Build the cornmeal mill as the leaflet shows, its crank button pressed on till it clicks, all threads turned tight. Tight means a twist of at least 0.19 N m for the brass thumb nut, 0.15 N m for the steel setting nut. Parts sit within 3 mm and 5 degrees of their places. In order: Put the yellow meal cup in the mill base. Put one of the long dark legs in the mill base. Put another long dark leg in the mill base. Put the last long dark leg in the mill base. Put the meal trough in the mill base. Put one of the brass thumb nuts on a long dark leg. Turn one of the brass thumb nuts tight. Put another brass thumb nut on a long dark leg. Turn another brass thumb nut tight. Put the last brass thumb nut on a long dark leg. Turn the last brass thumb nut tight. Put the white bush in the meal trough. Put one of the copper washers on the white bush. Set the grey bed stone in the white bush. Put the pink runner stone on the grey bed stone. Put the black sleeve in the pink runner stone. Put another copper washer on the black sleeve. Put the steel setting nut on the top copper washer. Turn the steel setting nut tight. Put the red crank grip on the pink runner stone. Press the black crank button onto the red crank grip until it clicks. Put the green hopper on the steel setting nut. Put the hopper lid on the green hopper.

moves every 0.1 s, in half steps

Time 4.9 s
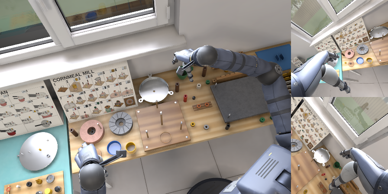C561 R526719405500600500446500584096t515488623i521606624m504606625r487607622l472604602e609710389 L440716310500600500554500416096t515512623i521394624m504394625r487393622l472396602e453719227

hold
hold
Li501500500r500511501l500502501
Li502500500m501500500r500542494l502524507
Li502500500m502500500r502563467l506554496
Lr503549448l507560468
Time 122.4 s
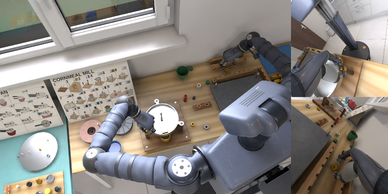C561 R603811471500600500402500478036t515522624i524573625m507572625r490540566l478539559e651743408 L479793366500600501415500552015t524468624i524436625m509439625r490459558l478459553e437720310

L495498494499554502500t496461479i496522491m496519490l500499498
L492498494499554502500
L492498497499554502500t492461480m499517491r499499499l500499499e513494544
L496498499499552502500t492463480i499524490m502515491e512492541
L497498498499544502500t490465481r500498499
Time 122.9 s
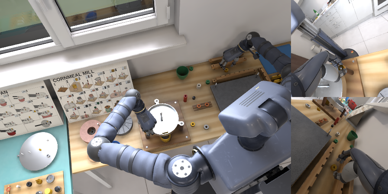C561 R603811471500600500402500478036t515522624i524573625m507572625r490540566l478539559e651743408 L479793366501600500448500585010t528463623i524435626m504442624r490458556l478458551e440720321

L494498495499534502500
L494498495500520503500t485467482i495525490
Lt483467482
hold
hold
L495498496499510502500m503515491r499500500
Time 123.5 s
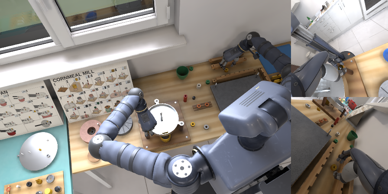C561 R603811470500600500402500478036t515522624i524573625m507572625r490540566l478539559e651743408 L479793366501600500458500591007t528462622i527436626m502443624r490457556l478458551e441720323

L495498496499520502500
L494498495499526504500
L491496496499530504500m501513492
L488496496499528504500m500511494
L487496498499522504500t478468482m499508495
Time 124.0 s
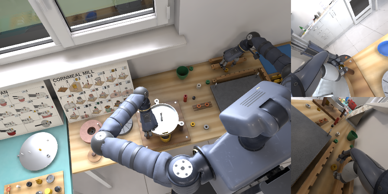C561 R603811470500600500402500478036t515522624i524573625m507572625r490540566l478539559e651743408 L480793366502600500478501598005t534461621i527435626m506446623r490457556l478458551e442720327

L487496498500514503500t488465482m499514492
hold
hold
L484496498501500506500t486466481i493527490m498514491
hold
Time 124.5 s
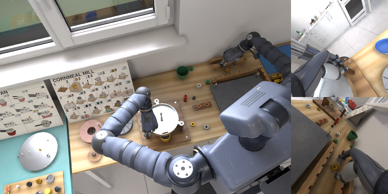C561 R603811470500600500402499478036t515522624i524573625m507572625r490540566l478539559e651743408 L481793365502600499484501599000t538457620i529437625m507448623r490457556l478458551e443720328

hold
Lt488471484i489520493m499513492
Lt488491496i491515494m500503497r500501502l501501501
Lt487514506i495502498m500488502r500501503l501501503
Lt486534511i497491500m501480504r500502508l501502504
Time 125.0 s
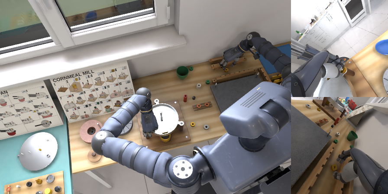C561 R603810470500600500402500478036t515522624i524573625m507572625r490540566l478539559e651743408 L481793364501600499484501599000t535441613i526439625m505451621r490458558l478459553e443720327

Lt485538512i498489500m501480504r500501505l501502506
Lt482548512i499490500m501475505
Lt478555511i499496500m502470506r500500502l500501504
Lt479552505m501491501r500500502l500500502
Lt487513499m500502500r500500502
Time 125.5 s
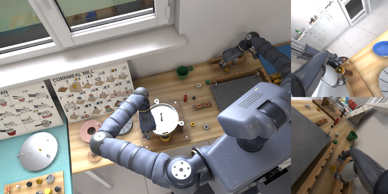C561 R602810470500600500402500478036t515522624i524573625m507572625r490540566l478539559e651743408 L478793365500600500483500599053t514493624i524428625m507422626r490460564l479461560e442720327

R504500501 L503498502t499489500r500500502
R500496497 L500498497t505481501m500504500
Lm500502500
Lt503493500
hold
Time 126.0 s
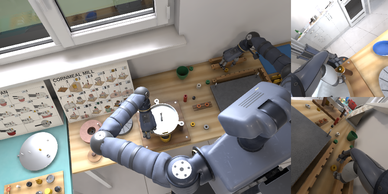C561 R603810470500600500402500478036t515522624i524573625m507572625r490540566l478539559e651743408 L478793365500600500484500599036t515479624i523428625m507428625r490460566l479461560e442720327

L502500501500496500500
L501500498500476500500e494496488
L500500497500452500500
L497498498500430500500
L498500496500414500500e478500442
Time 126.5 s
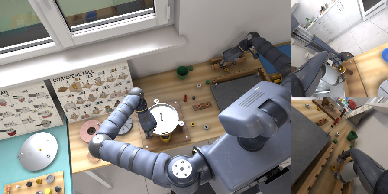C561 R603810470500600500402500478036t515522624i524573625m507572625r490540566l478539559e651743408 L479792365500600500452500588035t515478624i523428625m506428625r490460566l479461560e440720322

L500500497501406498500
L500498497501408498500
L500498497500420500500
L501500498500438500500
L503500500501466498500
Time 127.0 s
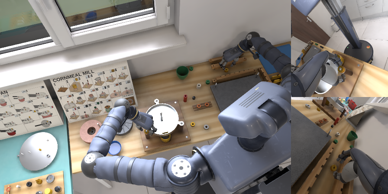C561 R603810470500600500402500478036t515522624i524573625m507572625r490540566l478539559e651743408 L479792365500600499404500530035t515478624i523428625m506428625r490460566l479461560e436720305

Le497492490
L500500500
Lt500497500i500504500m500505500
Lt500496500i500505500
Li500505500m500506500
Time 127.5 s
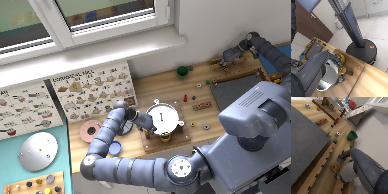C561 R603810470500600500402500478036t515522624i524573625m507572625r490540566l478539559e651743408 L479792365500600500403500525029t515476624i523431625m506432626r490460566l479461560e435719304

Lt500496500i500505500m500506500
Lt500496500i500505500m500506500
Lt500496500i500505500m500503500
Lt500496500i500501500m500500499
R500500500 Lt500494499i500504499m500505498
Lt502478492i498512496m499513494r500500497l500500498
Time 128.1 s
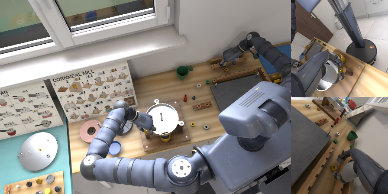C561 R603810470500600500402500478036t515522624i524573625m507572625r490540566l478539559e651743408 L479792365500600500403500525019t515471625i524436626m507436626r490460566l479461560e435719304

Lt504465483i497520492m499520490l501500497
L500500500500502500500t505461480i497521491m499522489r500500497
L500498500500512500500i497522491m498522489r500500497l501499497
L500498500500526500500i496521491r500500497
L501498498499540502500i494522491m504515493r500500497l500500498
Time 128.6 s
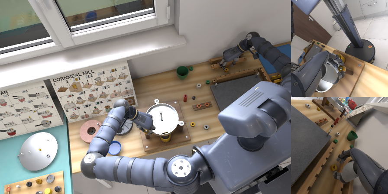C561 R603811470500600500402500478036t515522624i524573625m507572625r490540566l478539559e651743408 L479793366501600501406500534012t519467623i528437626m505443624r490460561l479460556e436720307

L499498492499548502500t500463481i492524489r500499497l500500498
L497498490499552502500
L493498490499554502500t494463481i494527489m498511494r500499497l500499498
L490498490499554502500e511494540
L491498491499552502500t490463481i498528488m499508495r500499498l500499498e510490537
